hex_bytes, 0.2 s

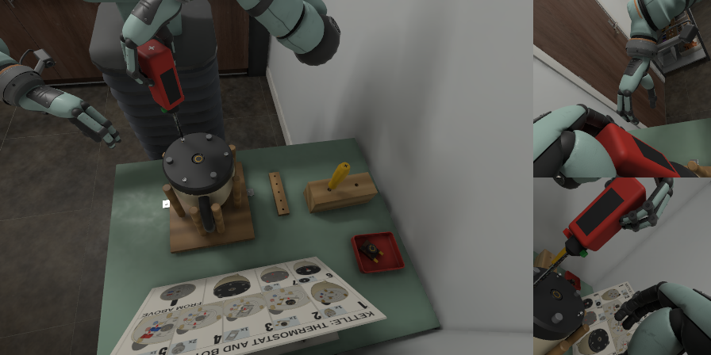R -263 386 289, 38 91 -17, 83 -42 -37, 42, tips 13 12 105, 18 67 105, 4 66 105. L -159 291 362, 0 100 2, 63 -2 78, 36, tips 11 -12 104, 19 -60 105, 4 -60 105. Base. Camera 693, 7 87 50, 100 -8 0

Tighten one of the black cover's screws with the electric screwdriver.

80E8098158008008007A18008008008008008008008008007F780D804800800800BEC800800800800800800800800800800800800
